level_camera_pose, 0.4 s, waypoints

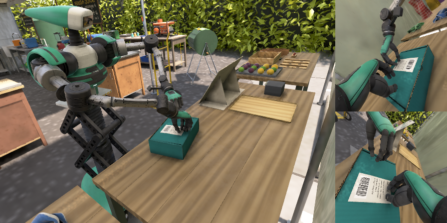R 17 523 803, 3 100 3, 70 -5 71, 11, tips 15 34 124, 22 60 125, 4 60 125, -13 60 122, -28 62 109. L -6 503 932, 14 92 -38, -34 40 85, 21, tips 15 -29 124, 24 -64 125, 7 -65 125, -10 -40 66, -22 -39 59. Base. Camera 618, -4 46 89, 100 9 0
R504631451503600503570495571011t500500500i500500500m500500500r500500500l500500500 L498626483514592462466540585021t500500500i500500500m500500500r500500500l500500500 B500500500

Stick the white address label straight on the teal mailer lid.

R504632450503600503570496572019t499491502 L500631483513593465466537586021
